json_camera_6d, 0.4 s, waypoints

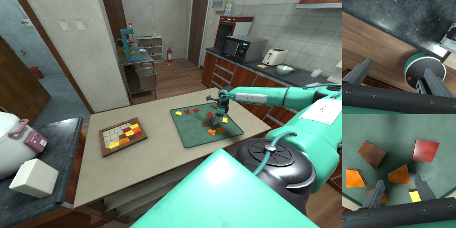R 321 34 799, 1 74 67, 37 -63 68, 62. L -639 282 239, 0 74 67, 79 -41 45, 110. Base. Head -37 42. Camera 1428, 0 -74 -67
{"right": {"position": [0.321, 0.034, 0.799], "rotation": [-0.928, -0.245, 0.281, 0.372, -0.628, 0.683], "gripper": 0.062}, "left": {"position": [-0.639, 0.282, 0.239], "rotation": [-0.610, -0.533, 0.587, 0.792, -0.410, 0.451], "gripper": 0.110}, "base": [0.000, 0.000, 0.000], "head": [-0.654, 0.736]}

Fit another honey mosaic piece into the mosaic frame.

{"right": {"position": [0.320, 0.049, 0.812], "rotation": [-0.928, -0.245, 0.281, 0.372, -0.628, 0.683], "gripper": 0.059}, "left": {"position": [-0.639, 0.282, 0.239], "rotation": [-0.610, -0.533, 0.586, 0.792, -0.411, 0.451], "gripper": 0.110}, "base": [0.000, 0.000, 0.000], "head": [-0.654, 0.736]}
